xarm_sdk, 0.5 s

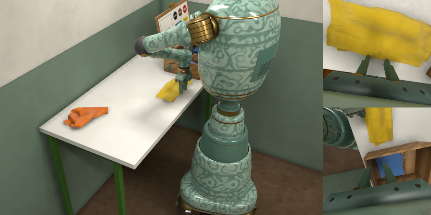R 347 -134 158, -1 0 -100, 97 26 -1, 34. L 278 51 22, 1 -1 -100, 23 -97 1, 40. Base. Camera -802 1359 1075, 57 -59 -57, -72 -69 0
right.set_servo_cartesian([346.9, -133.5, 157.5, -179.6, -0.3, 105.2])
right.set_gripper_position(264)
left.set_servo_cartesian([277.8, 51.0, 21.8, 179.5, -0.3, 13.1])
left.set_gripper_position(312)
base.move(0.0, 0.0, 0.0)

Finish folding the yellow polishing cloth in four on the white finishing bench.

left.set_servo_cartesian([277.9, 51.2, 16.0, 179.5, -0.2, 13.1])
